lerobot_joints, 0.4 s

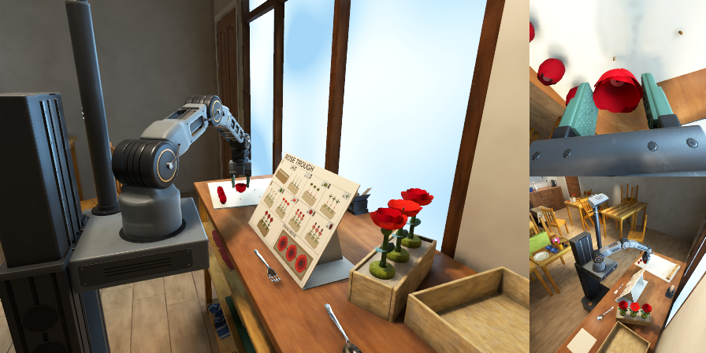R joints -53 65 58 0 58 161, 418 485 84, 0 0 -100, 95 -30 0, 51. Torso joints 577. Base. Camera 85 -757 500, 32 90 -28, 94 -34 0
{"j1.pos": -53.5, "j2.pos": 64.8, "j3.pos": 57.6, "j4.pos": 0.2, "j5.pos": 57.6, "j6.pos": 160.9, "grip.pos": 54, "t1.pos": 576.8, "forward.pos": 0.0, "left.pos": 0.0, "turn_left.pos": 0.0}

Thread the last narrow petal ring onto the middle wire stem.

{"j1.pos": -47.6, "j2.pos": 46.0, "j3.pos": 78.8, "j4.pos": 0.2, "j5.pos": 55.4, "j6.pos": 155.0, "grip.pos": 44, "t1.pos": 576.8, "forward.pos": 0.2, "left.pos": 0.0, "turn_left.pos": 0.0}
